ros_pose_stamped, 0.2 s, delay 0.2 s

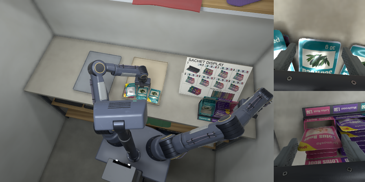R 426 -577 170, -2 3 -100, -11 99 3, 79. L 472 99 29, 0 0 -100, 16 -99 0, 85. Base. Camera -159 -134 1305, 41 19 -89, 32 -95 -5
right_pose: {position: {x: 0.4259, y: -0.5770, z: 0.1695}, orientation: {x: 0.053, y: -0.998, z: -0.015, w: 0.011}}
right_gripper: {position: 0.0795}
left_pose: {position: {x: 0.4717, y: 0.0992, z: 0.0285}, orientation: {x: -0.997, y: -0.078, z: 0.000, w: 0.001}}
left_gripper: {position: 0.0851}
base: {forward: 0.0000, left: 0.0000, turn_left: 0.000}

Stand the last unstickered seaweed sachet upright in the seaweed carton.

right_pose: {position: {x: 0.4288, y: -0.5774, z: 0.1240}, orientation: {x: 0.054, y: -0.998, z: -0.024, w: 0.011}}
right_gripper: {position: 0.0775}
left_pose: {position: {x: 0.4721, y: 0.0989, z: 0.0171}, orientation: {x: -0.997, y: -0.079, z: -0.001, w: 0.001}}
left_gripper: {position: 0.0741}
base: {forward: 0.0001, left: -0.0002, turn_left: 0.001}
